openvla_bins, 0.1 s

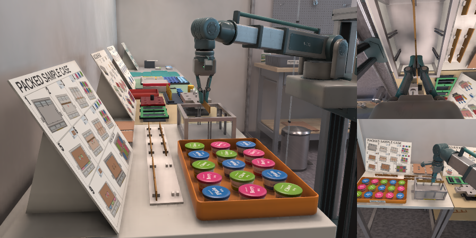R 84 -68 1132, -1 97 24, -100 2 -10, 2. Camera 328, 0 -97 -24

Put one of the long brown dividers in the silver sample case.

128 131 129 128 128 128 0
